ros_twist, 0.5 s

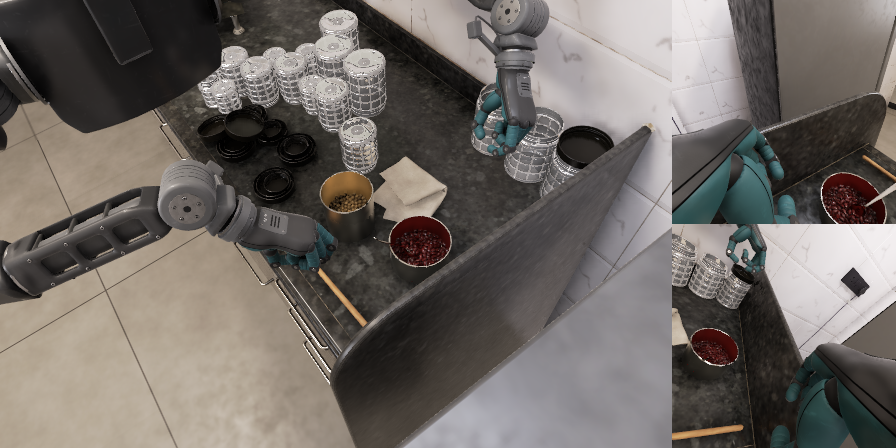R 526 47 247, 13 3 -99, 57 82 10, 18, tips 17 23 107, 17 68 108, 6 44 74, -10 40 66. L 512 432 233, -11 -48 -87, -98 21 1, 10, tips 17 -29 107, 18 -65 108, 7 -43 74, -10 -40 66. Base. Camera 924 -73 915, -53 24 -82, 56 82 -11

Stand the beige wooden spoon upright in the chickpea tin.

right_twist: {linear: {x: -0.098, y: 0.076, z: -0.201}, angular: {x: -0.17, y: -0.21, z: 0.60}}
right_gripper: {position: 0.014}
right_thumb: {thumb_x: 0.000, thumb_y: 0.001, thumb_z: -0.002}
right_index: {index_x: 0.000, index_y: -0.004, index_z: -0.001}
right_middle: {middle_x: 0.000, middle_y: 0.000, middle_z: 0.000}
right_ring: {ring_x: 0.000, ring_y: 0.000, ring_z: 0.000}
left_twist: {linear: {x: 0.000, y: 0.000, z: 0.000}, angular: {x: 0.00, y: 0.00, z: 0.00}}
left_gripper: {position: 0.010}
left_thumb: {thumb_x: 0.000, thumb_y: 0.000, thumb_z: 0.000}
left_index: {index_x: 0.000, index_y: 0.000, index_z: 0.000}
left_middle: {middle_x: 0.000, middle_y: 0.000, middle_z: 0.000}
left_ring: {ring_x: 0.000, ring_y: 0.000, ring_z: 0.000}
cmd_vel: {linear: {x: 0.000, y: 0.000}, angular: {z: 0.000}}
